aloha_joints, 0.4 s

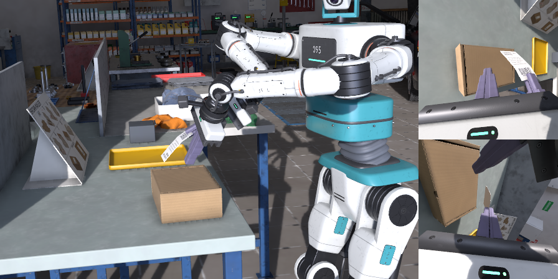R joints 102 -6 -112 93 52 -100 27, 549 -6 1015, 78 -36 -51, 52 -7 85, 0. L joints 87 40 -93 83 108 -53 38, 582 87 959, 20 -57 -80, -2 -82 57, 0. Torso joints 384. Base. Camera 1002 1523 1355, -31 -92 -22, -95 32 -4
[1.513, 0.691, -1.616, 1.445, 1.889, -0.931, 0.670, 0.00, 1.783, -0.107, -1.961, 1.629, 0.911, -1.751, 0.468, 0.00, 0.384, 0.000, 0.000, 0.000]

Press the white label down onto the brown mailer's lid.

[1.490, 0.591, -1.586, 1.284, 1.921, -0.969, 0.580, 0.00, 1.731, -0.117, -2.001, 1.616, 0.872, -1.737, 0.501, 0.00, 0.384, 0.000, 0.000, 0.000]
